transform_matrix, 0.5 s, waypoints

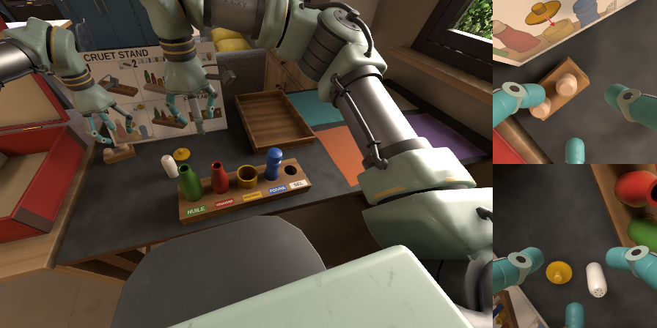R 493 -7 193, 0 -1 -100, -56 83 0, 60, tips 0 -38 147, 33 19 147, -32 19 147. L 635 251 103, 0 0 -100, 0 -100 0, 58, tips 0 37 147, 32 -18 146, -32 -18 147. Base. Head -16 50. Camera 101 -20 475, 61 -18 -77, -28 -96 0
right matrix: -0.828 -0.560 -0.002 0.493 -0.560 0.828 -0.005 -0.007 0.004 -0.004 -1.000 0.193; gripper: 0.060; thumb: 0.000 -0.038 0.147; index: 0.033 0.019 0.147; middle: -0.032 0.019 0.147
left matrix: 1.000 0.002 0.001 0.635 0.002 -1.000 -0.002 0.251 0.001 0.002 -1.000 0.103; gripper: 0.058; thumb: 0.000 0.037 0.147; index: 0.032 -0.018 0.146; middle: -0.032 -0.018 0.147
base: 0.000 0.000 0.000
head: -0.282 0.876

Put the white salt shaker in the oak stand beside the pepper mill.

right matrix: -0.727 -0.686 -0.005 0.503 -0.686 0.727 -0.006 0.088 0.008 0.000 -1.000 0.168; thumb: 0.000 -0.038 0.146; middle: -0.033 0.019 0.146
left matrix: 1.000 0.002 0.001 0.635 0.002 -1.000 -0.001 0.251 0.001 0.001 -1.000 0.103; index: 0.033 -0.019 0.146
